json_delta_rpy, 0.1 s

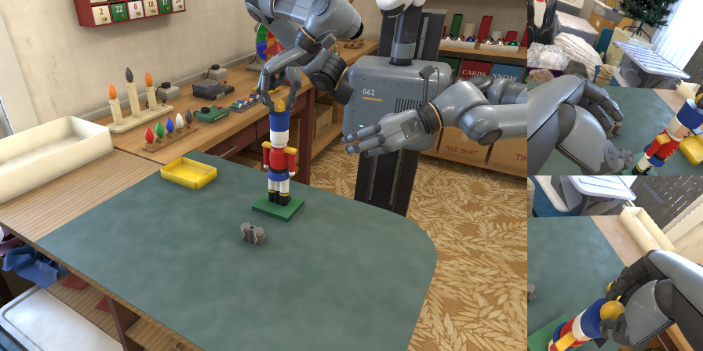R 485 -205 296, 0 1 -100, 34 -94 -1, 22, tips 17 27 123, 25 65 125, 6 66 124, -14 43 56. L 493 -20 245, -20 -82 -53, -97 24 -1, 36, tips 17 -20 123, 26 -73 125, 6 -73 124, -13 -41 66. Camera 1259 128 604, -77 -38 -51, -43 90 -1

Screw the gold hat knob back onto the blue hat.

{"right": {"position": {"x": 0.5, "y": -0.5, "z": 0.7}, "rotation": {"roll": 0.1, "pitch": 0.1, "yaw": -8.2}, "grip": 0.07}}
